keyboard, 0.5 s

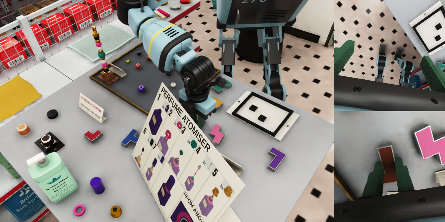R 47 692 588, 0 100 0, 68 0 -74, 20. L 466 428 624, 0 100 -1, -100 0 5, 110. Base. Camera 710, -5 73 68, 100 7 0

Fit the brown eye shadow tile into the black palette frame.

R> d11 r27 w2 q4 x20
